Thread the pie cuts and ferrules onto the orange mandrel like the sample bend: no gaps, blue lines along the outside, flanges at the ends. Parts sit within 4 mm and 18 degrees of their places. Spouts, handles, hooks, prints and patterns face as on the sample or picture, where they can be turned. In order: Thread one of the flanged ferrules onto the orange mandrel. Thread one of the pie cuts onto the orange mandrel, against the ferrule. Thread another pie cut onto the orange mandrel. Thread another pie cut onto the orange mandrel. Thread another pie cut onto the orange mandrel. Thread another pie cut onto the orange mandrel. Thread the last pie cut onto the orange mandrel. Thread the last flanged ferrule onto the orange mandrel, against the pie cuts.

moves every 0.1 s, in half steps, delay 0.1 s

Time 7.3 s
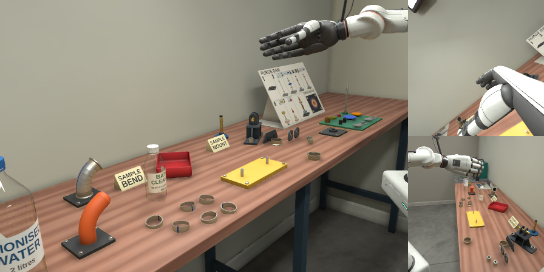C518 R559522558409525466467507594136t521485675i530648677m506649678r482650673l460647646e731518534

hold
Ri499500500m500498500
Ri497500500m500473498r500485502l500497502
Ri494500500m501437479r501441491l502469509
Ri493500499m502425446r502417458l509424494
Rm503449440r503434425l510416453
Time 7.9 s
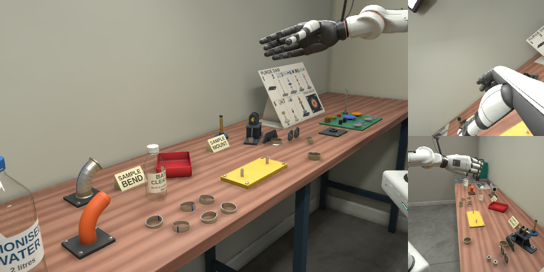C518 R559522558409525466467507594116t521484675i525648677m506596664r483603669l462623654e731518534

Rm502481460r501474440l505452435
Rm501496486r501495474l502489452
Rm500499491r501500497l500501485
Ri500501500r501500494l501501494
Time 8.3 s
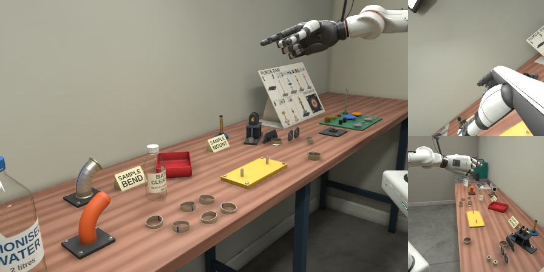C518 R559522558409525466467507594097t521484675i522643678m509562611r485557600l469555589e731518534

R496514509504498501500t500506501i500496500
R491534521512498501500t500511501i500490500r500500496
R490538523514496501500t500514501i500488500
R492526517513496500500t500513500i500489500
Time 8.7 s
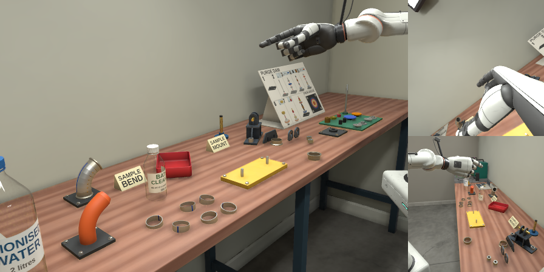C518 R558527561410526466465501594083t522494677i522635678m509562606r486557594l470556585e730517532

R499514512510498500500t500512500i500488500
R500510510507498500500t500512500i500489500
R498510509507496500500t500512500i500489500
R496512509508496499500t500511500i500490500
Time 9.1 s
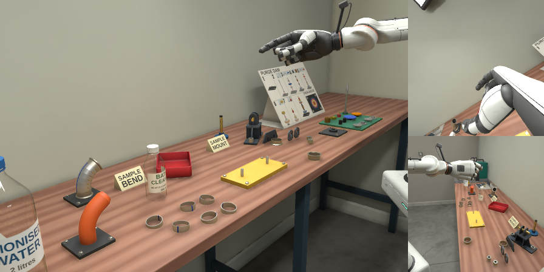C518 R557530563410528466463495593062t522508677i522621678m509562606r486557594l470556585e729517531

R496510512507498500500t500510500i500495500
R497508513509498502500t500503500i500497500
R499510512509498502500t500503500
R498512506508496499500i500496500r500500499l500500499
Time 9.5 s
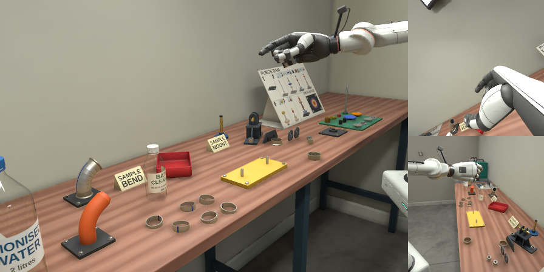C518 R556533565411530466461488591046t522520677i522612678m509562606r486557594l470556585e727516530

R498514506507496498500t500510499i500488499m500500496r500500496l500500497
R498512509507496498500t500503500i500497500m500500499r500500499l500499500
R495516516513492500500t500499500i500504500m500500501r500500501l500500501
R491536531530482497500
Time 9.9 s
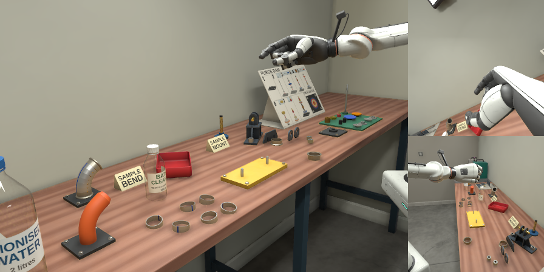C518 R555536566412533465458482589037t522525676i522606678m509562604r486557592l470555584e724515529

R488558546542474494500
R490564556545470494500
R493560558544468496500
R498562562542464494500
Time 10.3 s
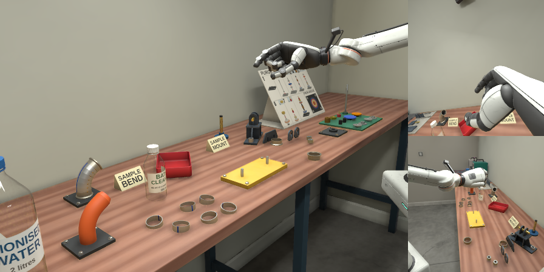C518 R553549576421548461440459569042t522523676i522611678m509562605r486557593l469556585e707510529

R501566564542462494500
R507566566541462496500
R511568569541462496500
R515566569540462498500
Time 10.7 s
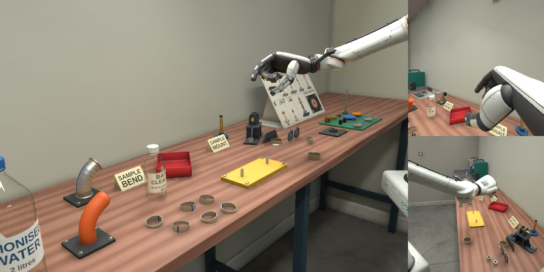C518 R554562588434562458425446538042t522522676i522611678m509562605r486557593l469556585e691508539

R519570570541462499500
R522568570541464499500
R525566567541464499500
R527566566544464498500
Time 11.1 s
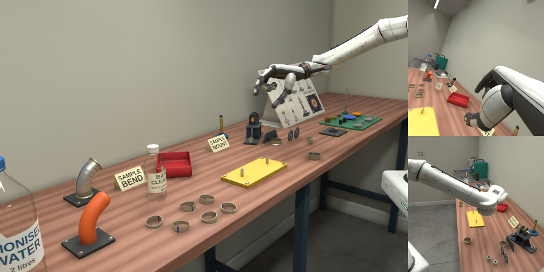C518 R559578604446576463419441497042t522522676i522611678m509562605r486557593l469556585e677511558

R527564563544466496500
R528564559545468494500
R527562553545468494500
R527560551544468491500
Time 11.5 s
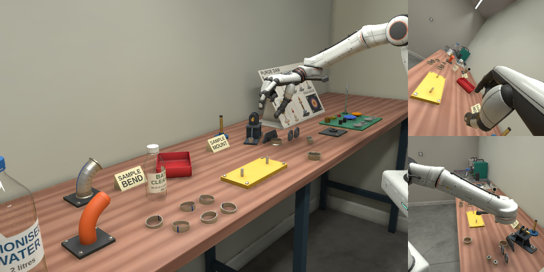C518 R565594619456587478425451456042t522522676i522611678m509562605r486557593l469556585e669517572

R528560549544468488500
R527560543543466487500
R524558538543466487500
R518554532538470486500
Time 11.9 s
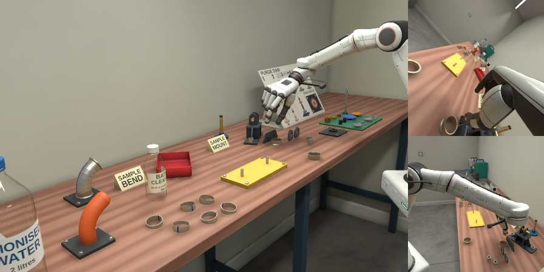C518 R573610633466594500441479423042t522522676i522611678m509562605r486557593l469556585e664522581

R516546522530476487500
R510532513520484490500
R506518505512492494500
R503506500
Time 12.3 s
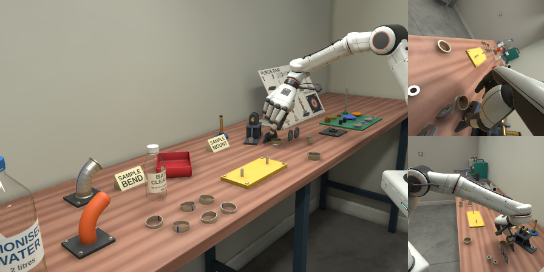C518 R576619638472595512453498412042t522522676i522611678m509562605r486557593l469556585e661524582

R502504497
R500500497500500500500
hold
hold
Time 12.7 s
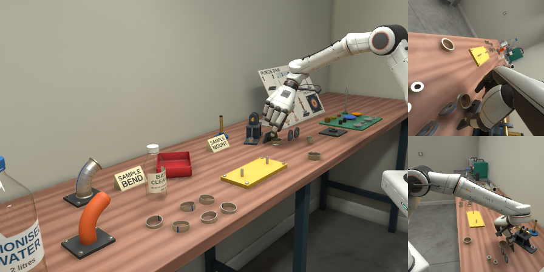C518 R576621638473595514454500411042t522522676i522611678m509562605r486557593l469556585e661524582

R502498497
R504502495t500504500i500496500
R505512494t500506500
R506522492t500501500i499500500
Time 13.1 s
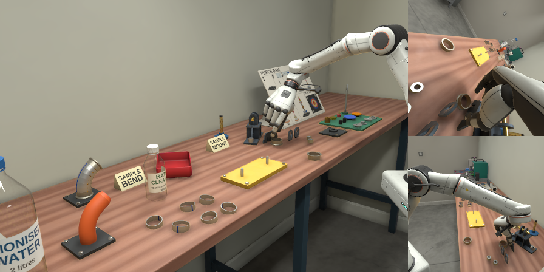C518 R576621638473595514454500411039t522524676i522609678m509562605r486557593l469556585e661524582

R506528492t499500500i499499500
R505528494500498500500
R502528497t500501500
R502522497i500499500
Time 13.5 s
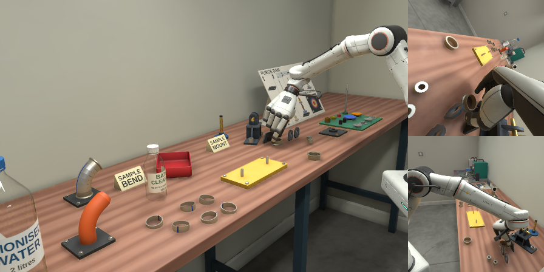C518 R577628637473595514455500411038t521526676i521607678m509562605r486557593l469556585e660525582

R502512497
hold
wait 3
R501496498
R502496497
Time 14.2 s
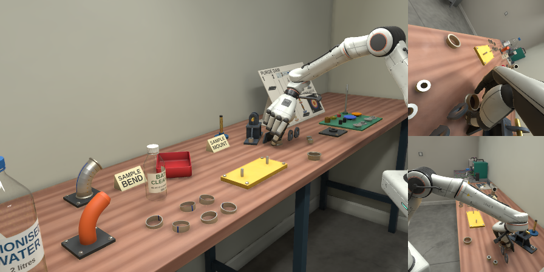C518 R577630637473595513455500411037t521526676i521607678m509562605r486557593l469556585e660525583

hold
hold
hold
R501500498
R501504498
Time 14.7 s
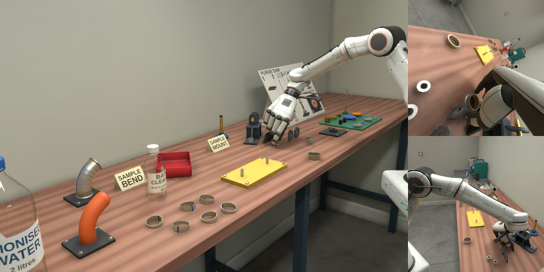C518 R577630637473595513455500411037t521526676i521607678m509562605r486557593l469556585e660525583

R501508498
R501510498
R501498498
hold
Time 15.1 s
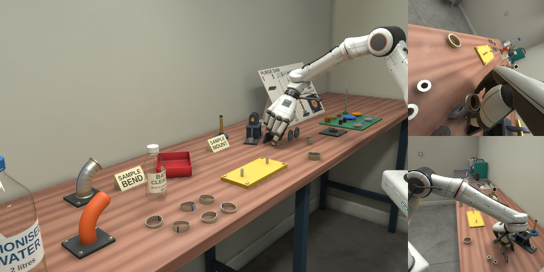C518 R577630637473595513455500411037t521526676i521607678m509562605r486557593l469556585e660525583

hold
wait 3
Rt500504500i500495500
R501496498t500510500i500490500
Rt500512500i500488500
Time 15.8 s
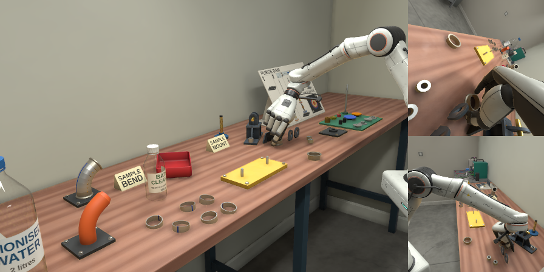C518 R577630637473595513455500411033t521529676i521605678m509562605r486557593l469556585e660525583

Rt500504499i500495499r500500499l501500499
Rt500507498i501492498m500500496r500500496l501501496
Rt501511497i502488497
Ri501490498m500500495r500500496l501501496
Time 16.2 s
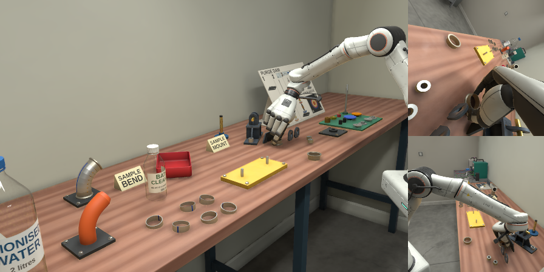C518 R577630637473595513455500411024t521535676i522598678m509562603r486557591l470556582e660525583

Rt501511498i501489498m500500495r500500496l501501497
Rr500501496l501501497
R502494497m500500496r500501496l500501497
R501478486500500503500m500500496r500501496l500501497
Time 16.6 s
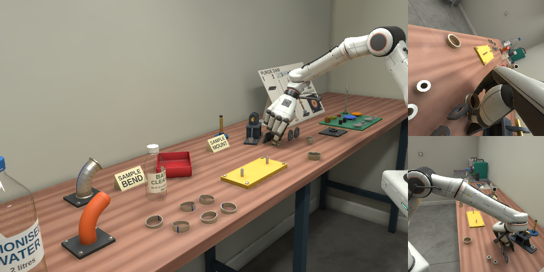C518 R577630636473595513455500411023t521535676i522598678m509562596r486558585l470558577e660525583

R501462473502498504500
R499456459502498507500m500500496r499501496l500501497
R498462450501498508500
R498484450500500503500m500501497r499502498l500501498
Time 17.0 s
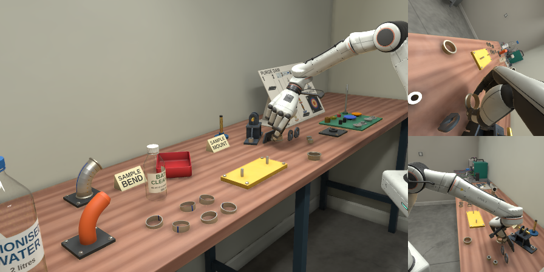C518 R576623630469594514455499411023t521535676i522598678m509562592r486559581l469559574e663521578

R498508456498500496500
R498528456496498495500m500502498r500502499
R497536458498496493500
R500530470
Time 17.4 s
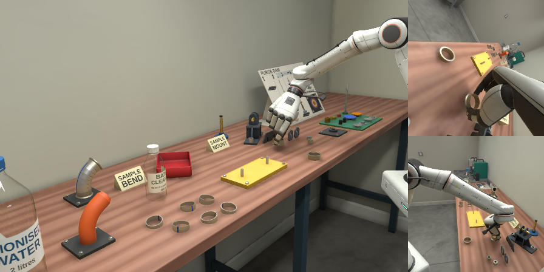C518 R576626620471595514456499410024t521535676i522598678m509564589r486560580l469560573e664518572

R502520484
R502508497
R501504498
hold
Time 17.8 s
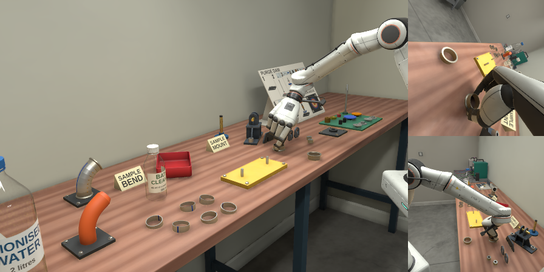C518 R576630617472595513457500410024t521535676i522598678m509564589r486561580l469560573e663518572

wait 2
Rt501505499i501495499
Rt499500500i500499500
Rt500499500i500501500
Rt500499500i500502500
Rt500498500i500502500
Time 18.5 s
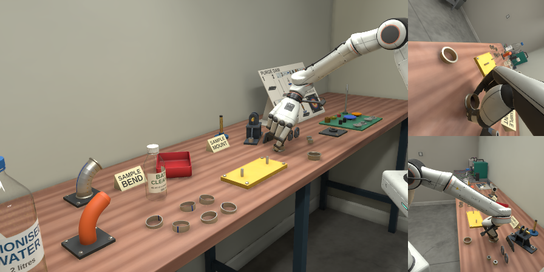C518 R576630617472595513457500410026t521534676i522599678m509564589r486561580l469560573e663519572

Rt500497500i500502500
Rt500492500i500508500m500498506r500499502l501497503
Rm500497510r500497509l500498504
Rm500497511r500499507l501497508
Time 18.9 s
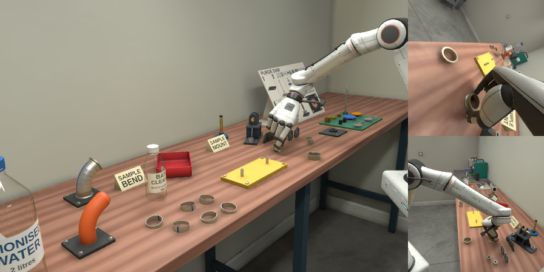C518 R576630617472595513457500410036t521527676i522607678m509562595r486559583l469558575e663519572

Rt500498501m500500509r500499504l500499505
Rm500501506r500500503
Rt500499500l501500502
R502498497502500504500m500500502r500500503l501500502
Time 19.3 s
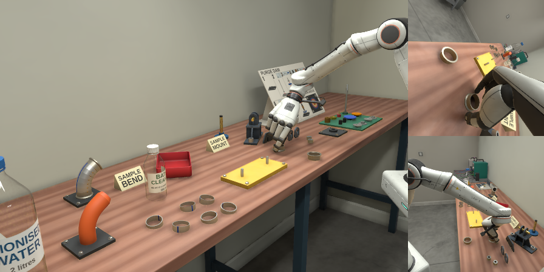C518 R576630617472595513457500410039t521525677i522608678m509562604r486558589l469556580e663519572

R505496496507500513500r500500503l501500502
R508494496512500524500r500500503l500500502
R511492496516500532500r500499502
R512494494518498536500r500499502l501499502
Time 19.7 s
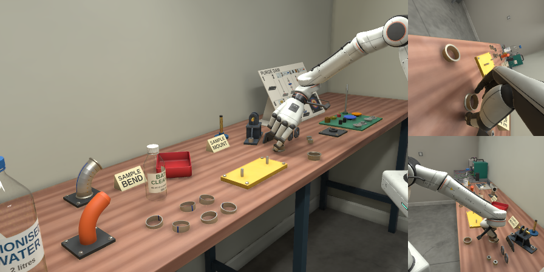C518 R576629617460590519457500410040t521524676i522608678m509562605r486558593l469556583e666516569

R512500494516498538500l501499501
R509506494516500535500
R507508498516500532500
R505506496514498528500
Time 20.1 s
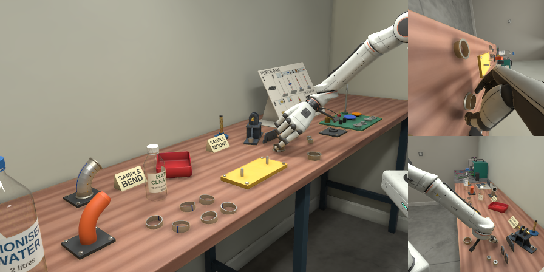C518 R577629617436570530457500410040t521524676i522608678m509562605r486557594l470555585e674513565

R506504499510500520500
R504502498506500512500
R501500498505500506500
R501500498502500504500
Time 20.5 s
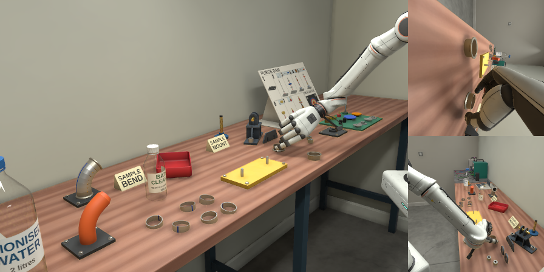C518 R577629617429561534457500410040t521524676i522608678m509562605r486557594l470555585e674513565

R501500498
hold
hold
R498506499
R497514500
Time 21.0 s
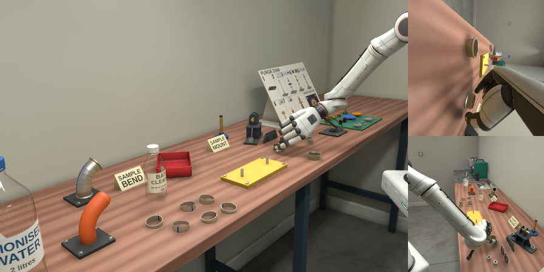C518 R577629617428560534457500410040t521524676i522608678m509562605r486557594l470555585e674513565

R499514502
R500508500
R501504498
hold
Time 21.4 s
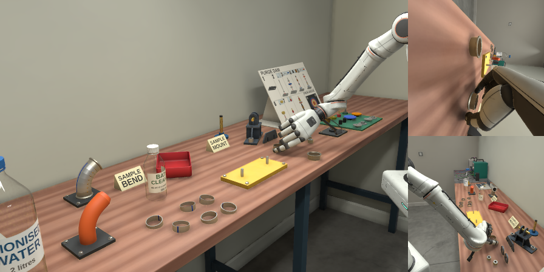C518 R576632617428560534457500410040t520524676i521608678m509562605r486557594l470555585e673514567

hold
R501498498t501506500i500495500
R501496498t501512500i500489500
Rt501512500i500488500
Rt500501500i500498500
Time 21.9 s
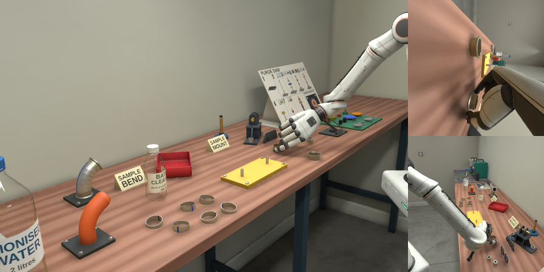C518 R576632617428561534457499410027t521532676i521601678m509561605r486557594l470555585e673514567

Rt501504499i501495499m500500498r500500498l500501498
Rt501510498i501490498m500499495r500500496l501500496
Rt501512498i501488498r500500496l501501496
Rm500500495r500500496l501501496
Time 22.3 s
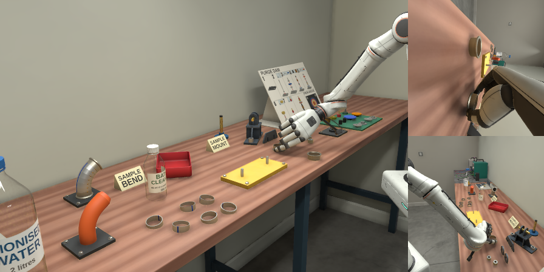C518 R576632617428561534457500410024t522534676i522598678m509561603r486557592l470556582e673514567

Rt500512498i501488498m500500495r500500496l501501496
R501496498m500500496r500500496
R500482497500506500500m500500496r500501496l500501497
R501466496501516498500t501512498m500500496r500501496l500501497
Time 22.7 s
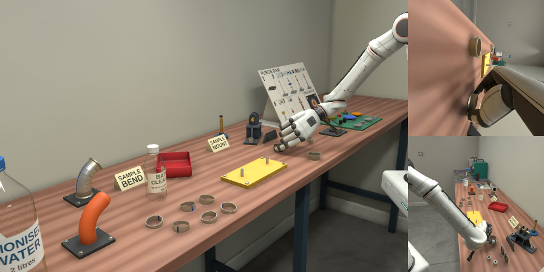C518 R576631617428561534456499410023t521535676i522597678m509561596r486557586l471557577e674513565

R500462493501528498500m500500496r499501496l500501497
R500464490500534500500m500501497r499501497l500501497
R499468492500526500500
R501472496502516501500m500502498r500502498l500501499
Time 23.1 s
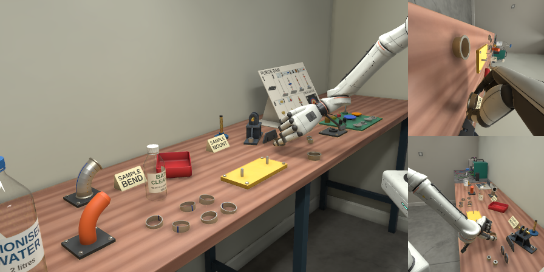C518 R577624617436561547441500419023t521535676i521597678m509561591r486558582l470558574e679510555

R501478498
R501484498
Rm500501499r499502499
hold
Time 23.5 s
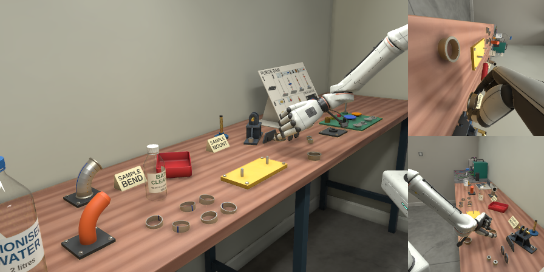C518 R577620616440561552435500424024t521535676i521597678m509563589r486560580l469559573e683509550

R500498500
hold
hold
B501504497
B504510493
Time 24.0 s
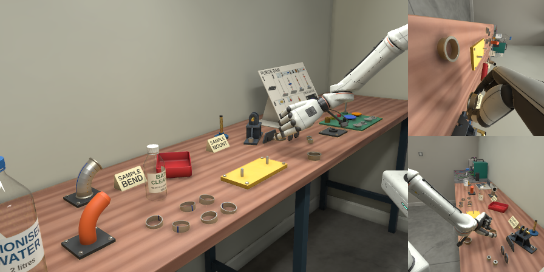C518 R577620616440561552435500424024t521535676i521597678m509564589r485561580l469559572e683509549

B506518488
B509525483
R500498497500502500500 B512533477
B514539472
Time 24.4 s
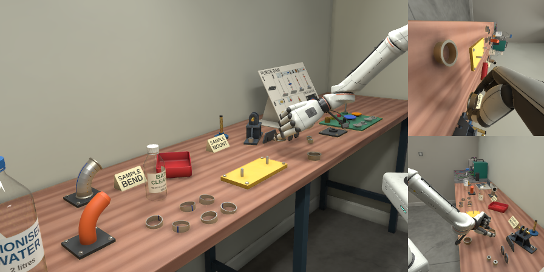C518 R576619614442561554432500426024t521535676i521597678m509564589r485561580l469559572e680509544

B516544469
B518548466
B520553462
B522557458
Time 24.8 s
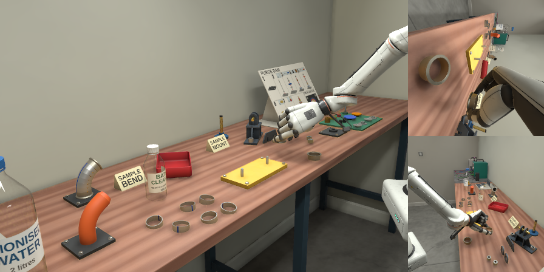C518 R575619607448561560425500434024t521535676i521597678m509564589r485561580l469559572e672509528

B523560457
B525564454
B526566453
B525565454
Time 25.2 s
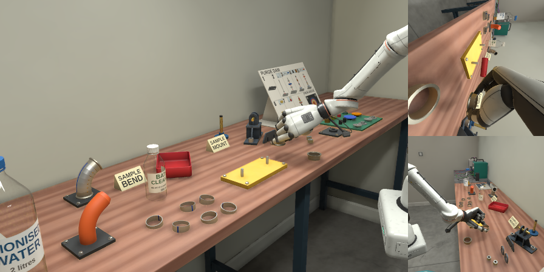C518 R572619598456561566417500445024t521535676i521597678m509564589r485561580l469559572e658509507

B525565453
B525564454
B524563455
B524562456
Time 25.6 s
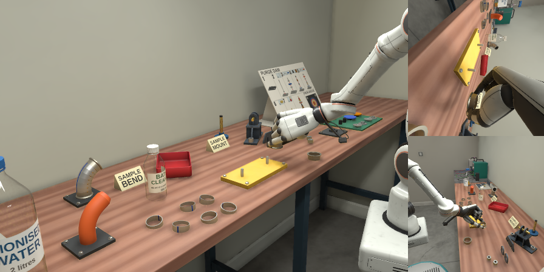C518 R567619589466561572410500457024t521535676i521597678m509564589r485561580l469559572e639509487

B522558458
B521554461
B519549464
B517545468
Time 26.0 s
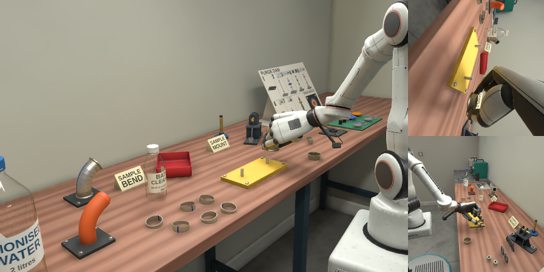C518 R562619582477561576404500470024t521535676i521597678m509564589r485561580l469559572e616509469

B513538473
B511532478
B509525482
B507518487
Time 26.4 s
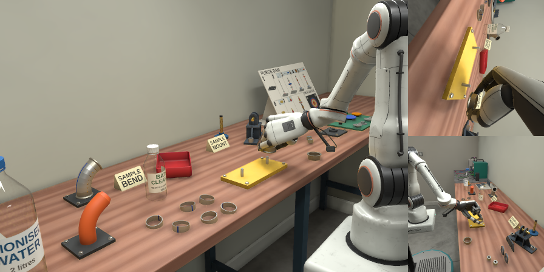C518 R558619578482561577403500477024t521535676i521597678m509564589r485561580l469559572e607509462

B504511492
hold
hold
R500498497
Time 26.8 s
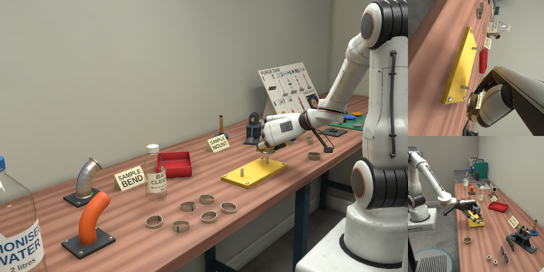C518 R558619577483561578402500479024t521535676i521597678m509564589r485561580l469559572e602509460

R484488485499500502500
R466476469496498502500
R445468447491496506500
R428466433486496509500t500512498i502488497
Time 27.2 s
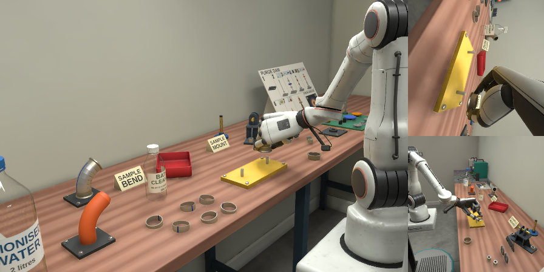C518 R550615571481563575403497477024t521535676i521597678m509564589r485561580l469559572e602508453

R423468426480494513500
R420470424478492516500
R418472422477492517500
R418476422477492517500
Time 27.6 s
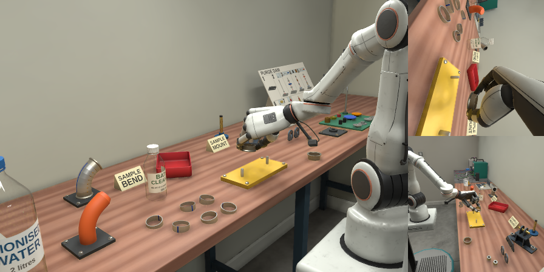C518 R532609554472572564404484475024t521535677i522597678m509564589r485561580l469559572e605508442

R420476424478492519500
R418476422477492520500
R420476424479494521500
R418478422479494521500
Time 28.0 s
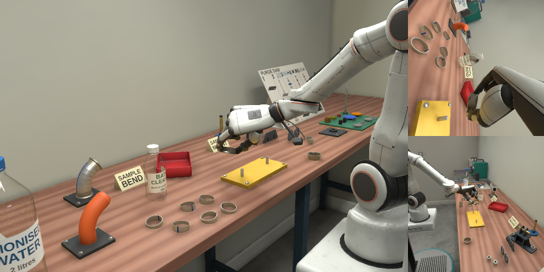C518 R516605538462576552408470476024t521535677i522597678m509564589r485561580l469559572e607508438

R418480420477494523500
R418480422479496521500
R418480422481498521500
R418482420481498521500
